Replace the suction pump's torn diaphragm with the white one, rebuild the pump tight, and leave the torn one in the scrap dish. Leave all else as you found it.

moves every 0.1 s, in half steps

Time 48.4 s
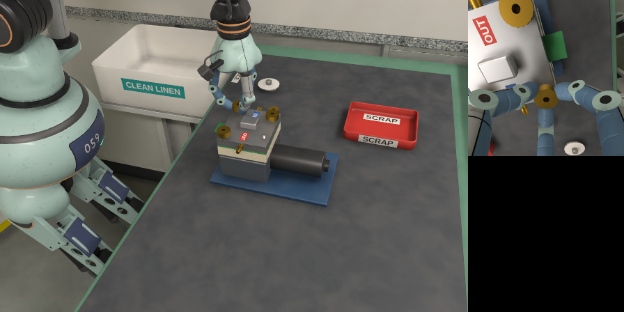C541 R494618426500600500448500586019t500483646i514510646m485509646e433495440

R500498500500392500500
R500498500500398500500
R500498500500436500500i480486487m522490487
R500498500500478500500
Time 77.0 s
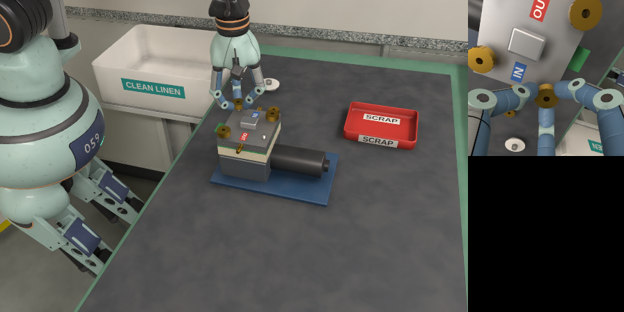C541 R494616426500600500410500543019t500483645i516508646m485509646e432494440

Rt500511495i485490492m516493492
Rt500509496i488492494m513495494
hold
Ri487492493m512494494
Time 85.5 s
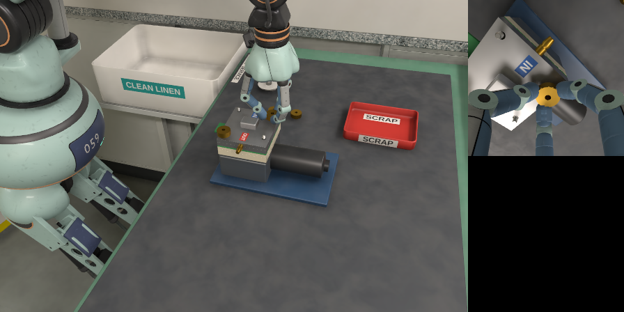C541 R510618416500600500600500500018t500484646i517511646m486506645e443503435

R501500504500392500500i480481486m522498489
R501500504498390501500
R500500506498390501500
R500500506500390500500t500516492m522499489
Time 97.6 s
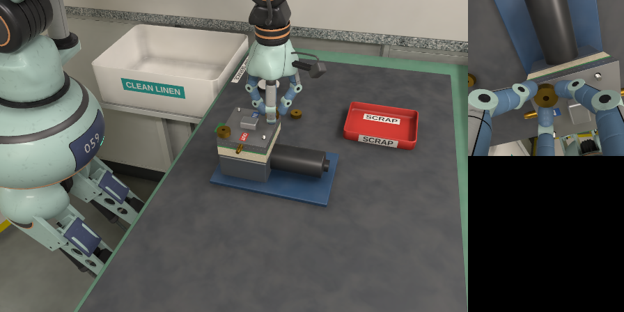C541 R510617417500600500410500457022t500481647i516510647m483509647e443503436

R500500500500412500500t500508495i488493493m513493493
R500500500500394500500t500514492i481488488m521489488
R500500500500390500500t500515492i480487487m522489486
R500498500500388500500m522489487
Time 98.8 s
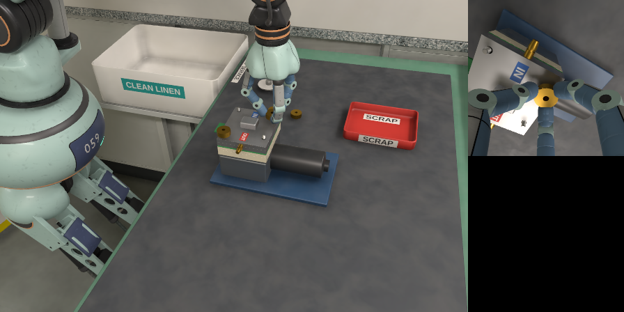C541 R510617417500600500597500476019t500482646i515509646m485508646e443503436

R500500500500390500500
R500500500498388501500
R500498500497390500500
R500498500500388500500
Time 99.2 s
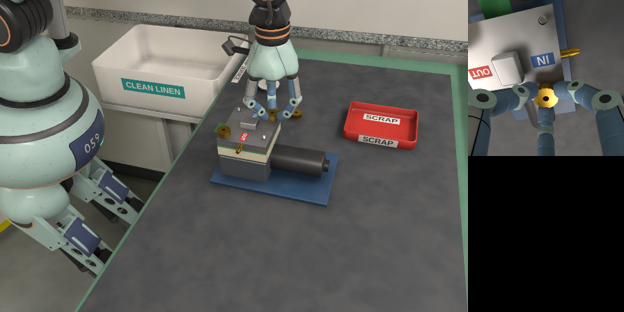C541 R510617417500600500588500548019t500482646i515509646m485508646e443503436

R500500500500390500500
R500500500500390500500
R500498500500390500500
R500500500498390501500
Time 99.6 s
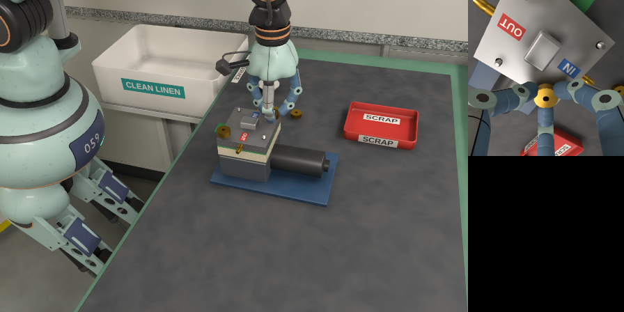C541 R510617417500600500514500599019t500483646i515509646m485508646e443503436

R500500500497390500500
R500498500499388498500
R500498500500390500500
R500500500500392500500
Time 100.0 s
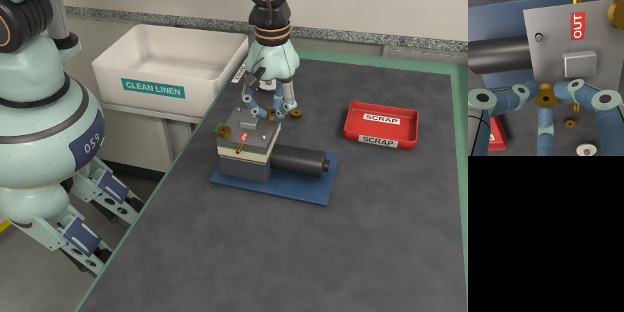C541 R510617417500600500436500576019t500482646i515509646m485508646e443503436

R500500500500398500500
R500498500500436500500
R500500500500476500500
hold
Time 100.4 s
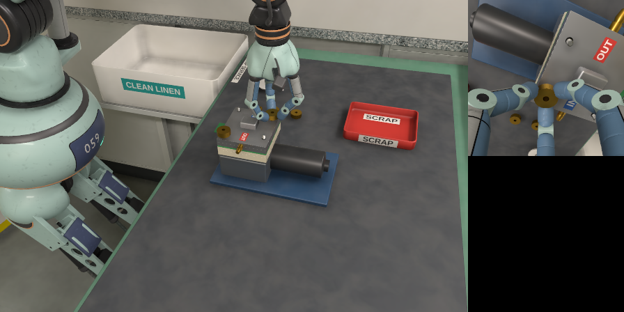C541 R510617417500600500411500546019t500482646i515509646m485508646e443503436

hold
R500494500500502500500t500511495i485490492m516493492
R500490500500512500500t500504499i495497498m506497498
R500488500500550500500t500499500i501501500m499500500
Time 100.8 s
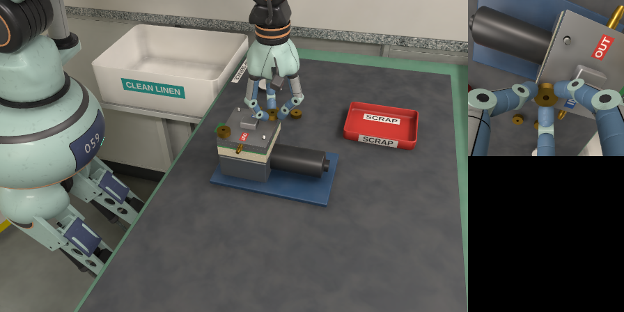C541 R510617417500600500416500554021t500482646i516509647m485509647e443503436

R500488500500590500500t500497500i502502500m497501500
R500492500500606500500t500497499i502502499m497501499
R500498500500610500500
R500500500500610500500t500498500i502501500m497502500
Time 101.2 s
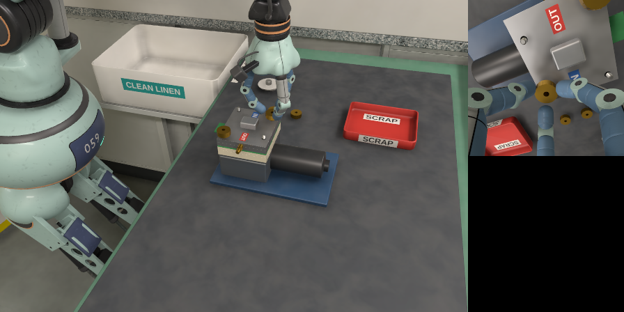C541 R510615417500600500479500598026t500479646i518511646m482510646e442502436

R498500501500612500500i502501500
R498500501500610500500t500498501
R500500500502610499500
R500502500503610500500
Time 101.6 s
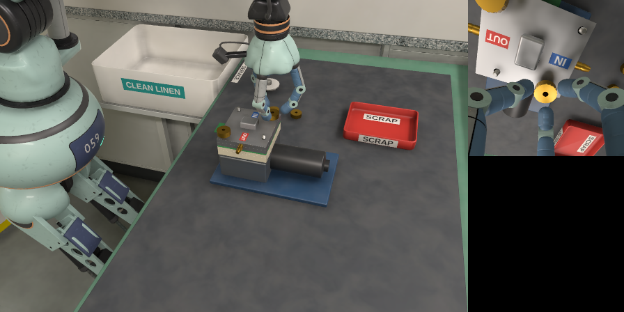C541 R510615417500600500559500581030t500477646i520511646m480512647e442502436

R500500500501610502500
R500500500500610500500
R500500500500612500500
R500500500502612499500
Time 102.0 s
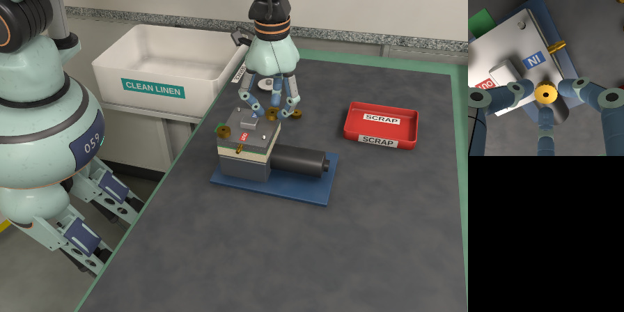C541 R510615417500600500598500521030t500477646i520511646m480512647e442502436

R502500499502612499500
R500500500500610500500
R500500500501610502500
R500500500500610500500
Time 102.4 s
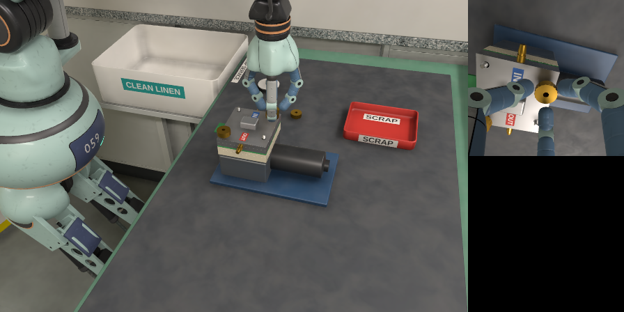C541 R510615417500600500574500433030t500477646i520511646m480512647e442502436

R499500498500612500500
R500500500502610499500
R500500500502610499500
R500500500500610500500
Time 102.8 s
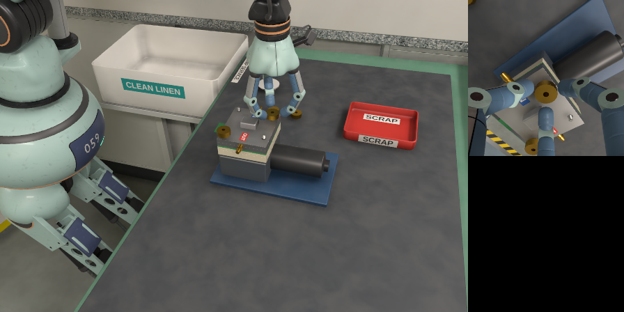C541 R510615417500600500499500400030t500477646i520511646m480512647e442502436

R500500500500610500500
R500500500500610500500
R500502500500612500500
R500508500500612500500
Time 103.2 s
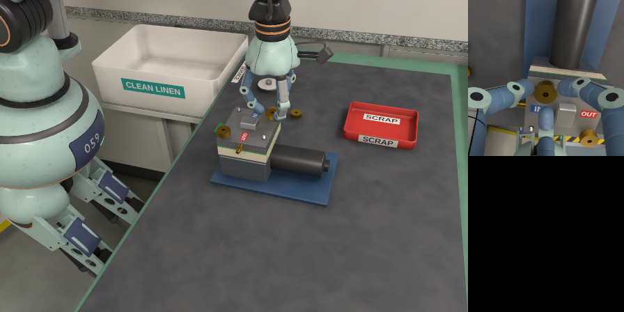C541 R510616417500600500426500433030t500477646i520511646m480512647e442502436

R500514500502602499500
R500510500502564499500
R500504500500522500500
hold
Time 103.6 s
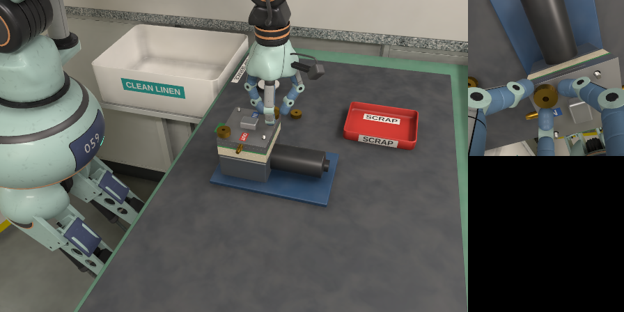C541 R510617417500600500406500466030t500477646i520511646m480512647e443503436

hold
Rt500505500i496498500m504497500
R500498500500498500500
R500498500500496500500t500505500m505497500
R500500500500488500500i496498500m505498500
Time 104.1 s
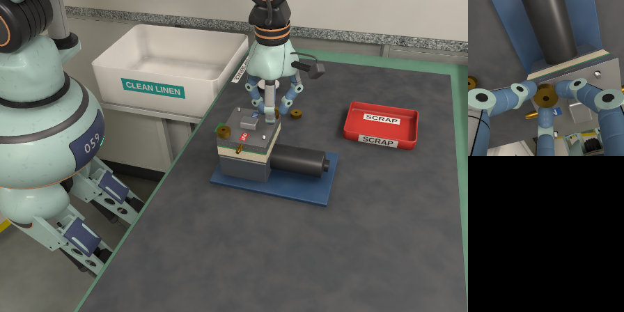C541 R510617417500600500406500465023t500480647i517510646m483510647e443503436

R500500500500450500500t500501499i499499499m502499499
R500500500500412500500t500507497i492495496m509495495
R500500500500394500500t500513494i485490491m516491490
R500500500499390498500t500516492i481488488m521490487
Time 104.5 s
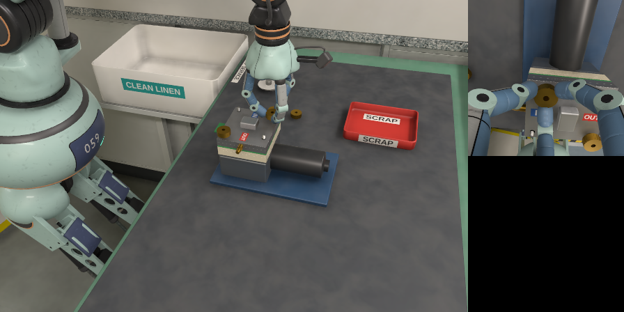C541 R510617417500600500439500421020t500482646i516510646m484508646e443503436

R500500500499388498500i482488489m520490488
R500498500498390501500
R500498500498390501500
R500500500500390500500t500512494i485489491m517493491
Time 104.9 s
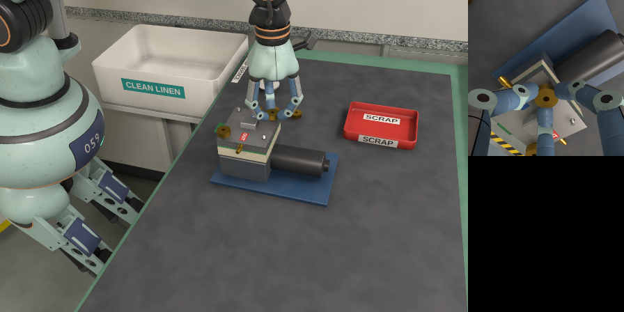C541 R510617417500600500519500402019t500483646i515510646m485508646e443503436

R500498500500390500500t500514493i484488490m519491489
R500498500500390500500i483488489
R500500500500388500500i482488489m519490489
R500498500500390500500
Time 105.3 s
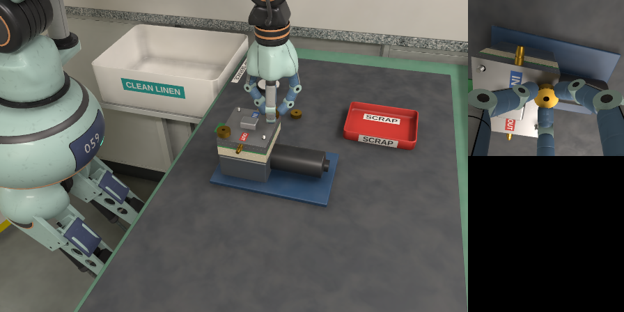C541 R510617417500600500586500448019t500483646i515509646m485508646e443503436

R500498500498392501500
R500500500498390501500
R500498500500388500500
R500498500500390500500
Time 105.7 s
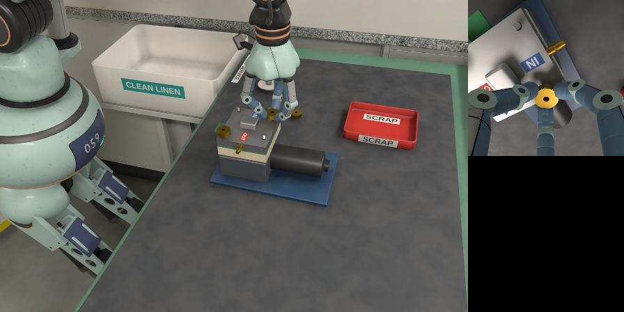C541 R510617417500600500596500528019t500483646i515509646m485508646e443503436

R500500500499388498500
R498500501499390498500
R498498501500390500500
R500500500498390501500
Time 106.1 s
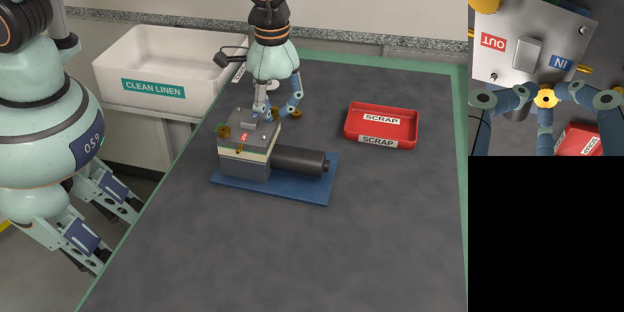C541 R510617417500600500543500590019t500483646i515509645m485508646e443503436

R500500500498390501500
R500498500500388500500
R500500500500390500500
R500500500499388498500t500515493i483487489m520491489
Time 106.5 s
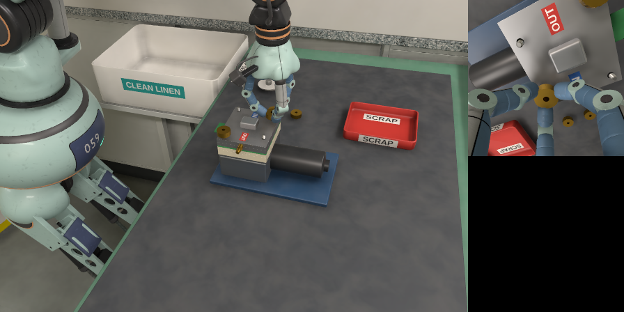C541 R510617417500600500473500596019t500483646i515509646m485508646e443503436

R500498500499388498500
R500500500500398500500
R500500500498436501500
hold
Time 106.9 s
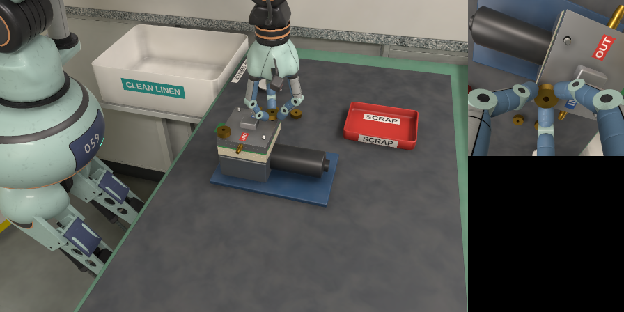C541 R510617417500600500413500550019t500483646i515509646m485508646e443503436

Rt500512494i485489491m516492491
Rt500510495i488491493m513494493
R499498498t500508497i491493495m510495495
R499494498500502500500t500503499i497498499m504498499
R500490500500512500500t500499500i501500500m499500500
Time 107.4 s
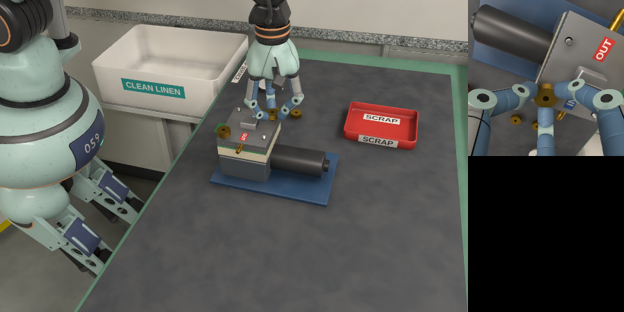C541 R510617417500600500412500547020t500482646i516509646m484509646e443503436

R500490500502548499500t500497500i503502500m498501500
R500490500502588499500m498501499
R500496500500608500500
R500500500501610502500t500498500m498502500
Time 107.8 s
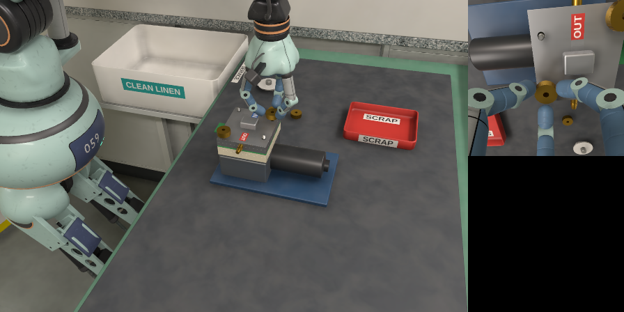C541 R510615417500600500450500587026t500479646i519511646m482510646e442502436

R500500500501610502500i501501500m498502500
R500500500500610500500
R500500500500612500500t500499500
R500500500502612499500
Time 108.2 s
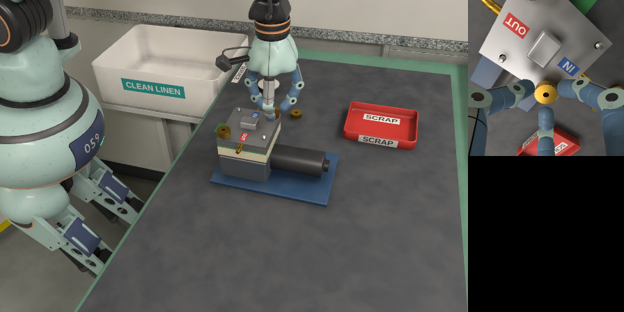C541 R510615417500600500531500595029t500477646i519511646m481512646e442502436

R500500500502610499500i501500500
R500500500500610500500
R500500500501612502500
R500500500501610502500
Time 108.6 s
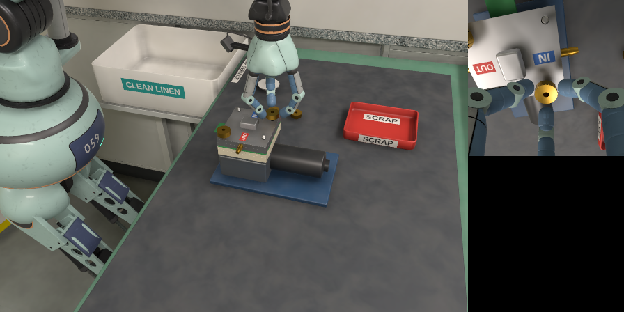C541 R510615417500600500591500541030t500477646i520511646m480512646e442502436

R500500500500612500500
R500500500500612500500
R500500500502612499500
R500500500502610499500
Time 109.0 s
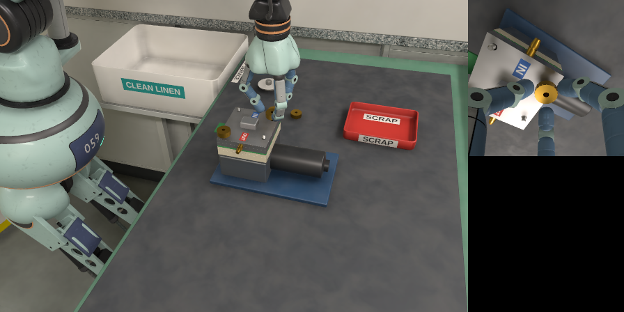C541 R510615417500600500591500459030t500477646i520511646m480512646e442502436

R500500500500610500500
R500500500500610500500
R500500500500612500500
R500500500500612500500
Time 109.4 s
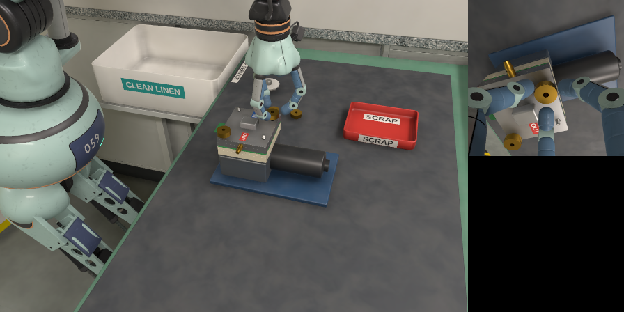C541 R510615417500600500541500409030t500477646i520511646m480512646e442502436

R500500500502610499500
R500502500502610499500
R500508500500610500500
R500514500500604500500
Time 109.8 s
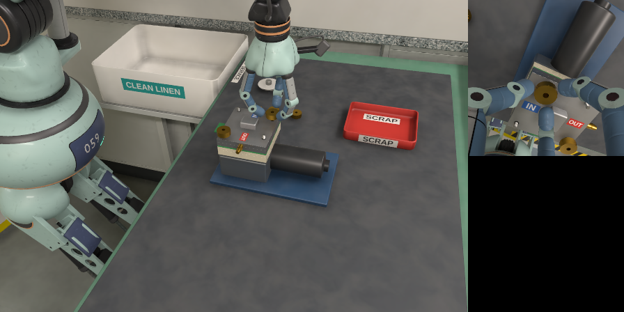C541 R510616417500600500450500413030t500477646i520511646m480512646e443502436

R500510500500564500500
R500504500500522500500
hold
hold
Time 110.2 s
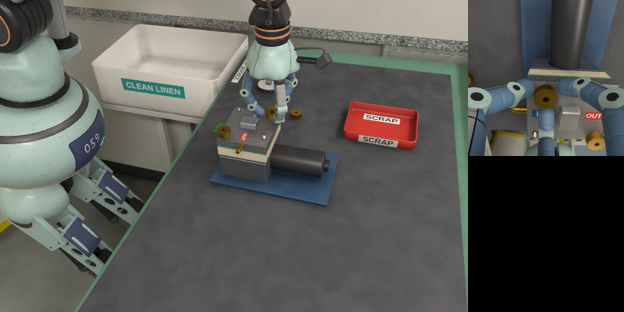C541 R510617417500600500427500431030t500477646i520511646m480512646e443503436

R500498500500498500500t500505500i497499500m503498500
R500498500500496500500
R500500500500496500500
R500500500500488500500t500499500i497498501m503498501
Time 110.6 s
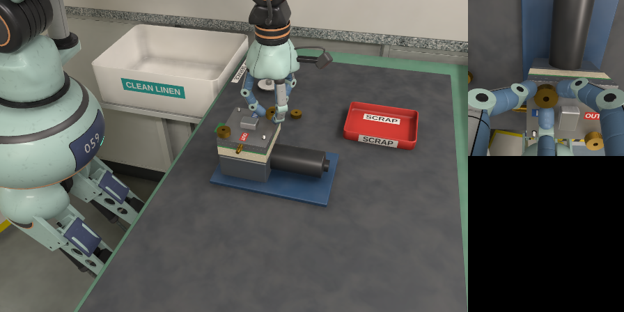C541 R510617417500600500429500430024t500481647i518511646m483510646e443503436

R500500500500450500500t500499500i497498501m499500501
R500500500500410500500i496498500m499500500
R500502500500394500500t500507497i494496496m507496496
R500500500500392500500t500513495i487492492m515491492
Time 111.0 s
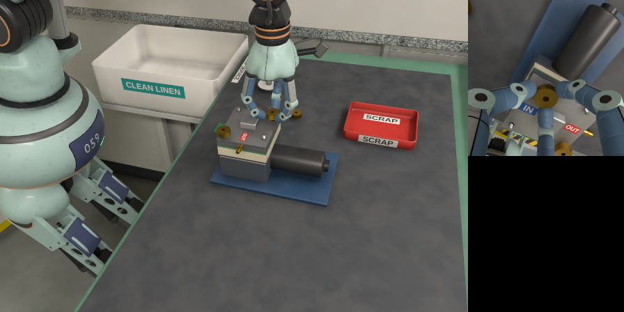C541 R510617417500600500478500403022t500480646i515511647m483508646e443503436

R500500500500390500500t500515494i485489490m518492491
R500500500500388500500t500511496i488490493m514495494
R500498500499390498500t500512494i486489491m515493492
R500498500499390498500t500513494i484488490m517492491
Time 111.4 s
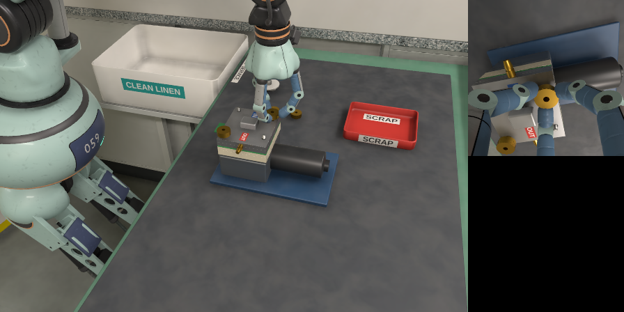C541 R510617417500600500557500418020t500482646i515510646m484508646e443503436

R500500500498390501500t500515492i482488488m519490489
R500500500498390501500
R500500500500390500500i482488489
R500498500500390500500
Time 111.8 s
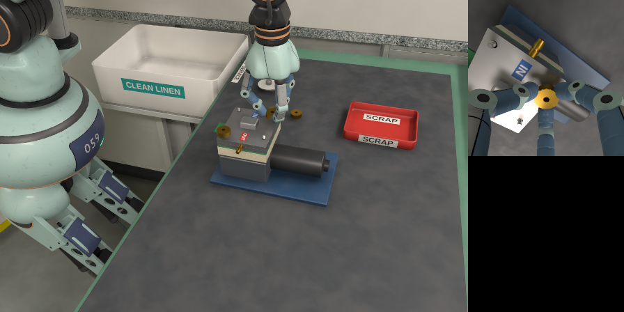C541 R510617417500600500599500487019t500483646i515510646m485509646e443503436

R500498500500390500500
R500500500500388500500
R500500500500390500500
R500498500500392500500
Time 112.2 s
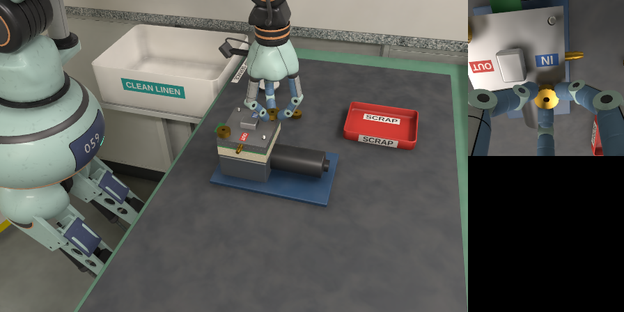C541 R510617417500600500576500565019t500483646i515510646m485509646e443503436

R500498500497390500500
R500500500497388500500
R498498501500388500500
R498498501500390500500
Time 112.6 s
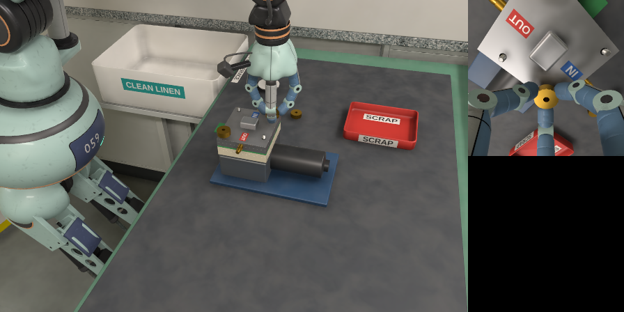C541 R510617417500600500502500600019t500483646i515510646m485509646e443503436

R500498500500390500500
R500496500500390500500
R500498500500392500500
R500498500497398500500i482490489
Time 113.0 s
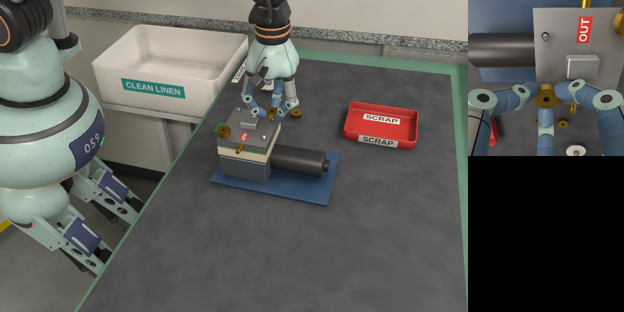C541 R510617417500600500436500577019t500483646i515510646m485509646e443503436

R500498500499434498500
R498500501500478500500
R500500500t500512494i485491491m515491491
R500500500t500510496i487493494m512493494
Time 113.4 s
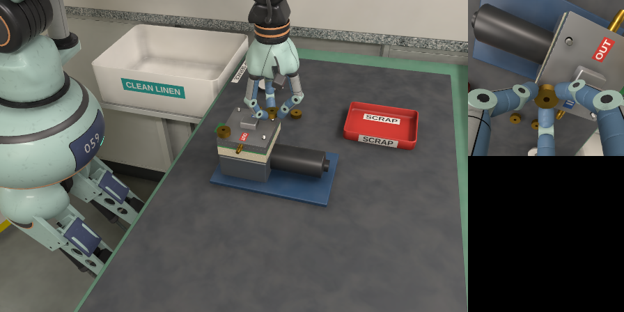C541 R510617417500600500411500546019t500483646i515510646m485509646e443503436

R500496500500504500500
R500482503500514500500
R498468510500530500500i487493493
R493468541500560500500
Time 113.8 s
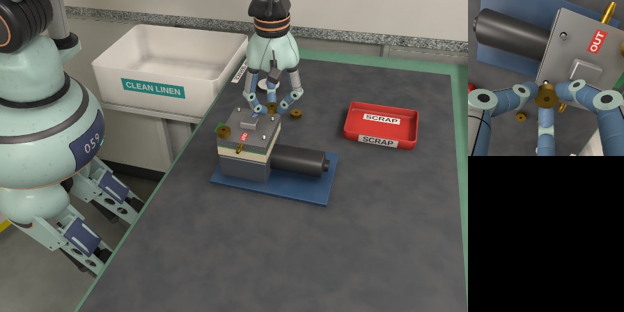C541 R510613418500600500417500556020t500483646i515510646m485509646e441501437

R487480571500586500500t501511495i486492492m514492493
R483492591502598499500t501513494i484491491m516491491
R483502594503600500500t501514493i482490490m517490490
R483520588501600502500t501515492i481490489m518490489
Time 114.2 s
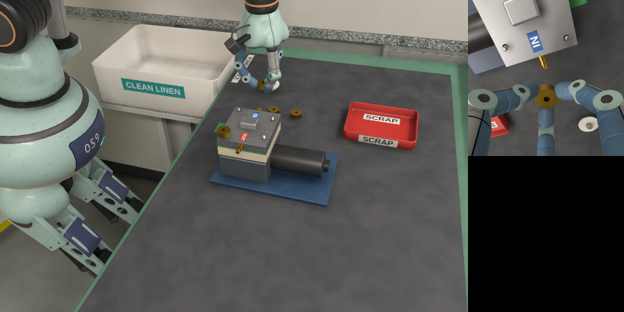C541 R507611436500600500471500596019t500483646i515510646m485509646e437497443

R485542584501602502500t501515492
R487560577503602500500t501514493
R487570569503602500500
R486574564502602499500
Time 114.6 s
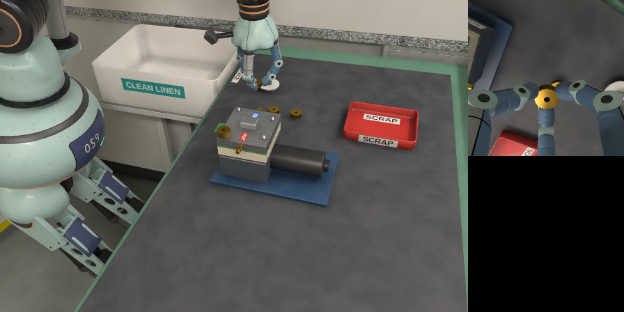C541 R504620451500600500536500593019t500483646i515511646m485509646e441500449

R488576560502602499500
R491576542503602500500
R495572522503598500500
R499558508500578500500
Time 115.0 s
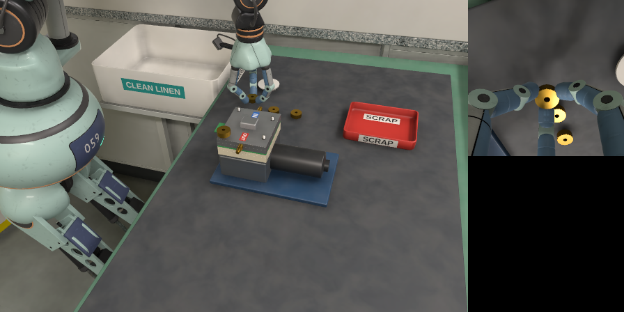C541 R502637462500600500591500542019t500483646i515511646m485509646e450507454

R500538503500554500500
R500516500502526499500
R499504498502508499500t501512494i484491491m515491491
R499500498t501509495i487493493m513492493
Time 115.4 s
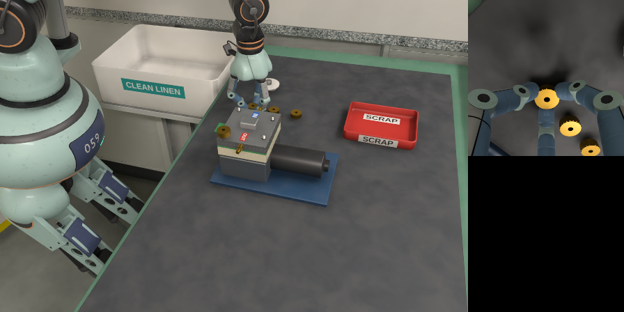C541 R502644462500600500600500510019t500483646i515511646m485509646e453510454

Rt501509495
Rt501507497i490495495m510494495
Rt500503499i497498498m504498498
Rt500499500i501501500m499501500
Rt500497500i502502500m497502500
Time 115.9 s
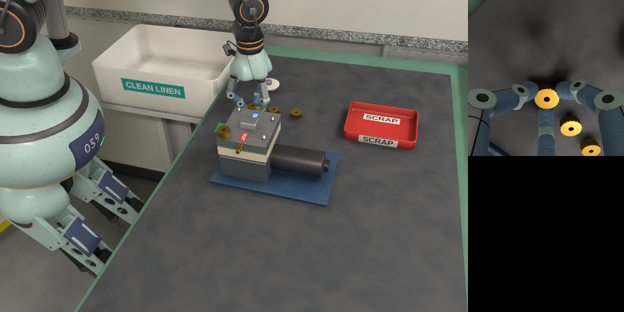C541 R501644462500600500600500510022t500482646i516511646m484510646e453510454

R500498500500502500500i502502500
R500482500500514500500
R499462498500532500500t500499500i501500500
R498442491500562500500t500498500i502499500m498501500
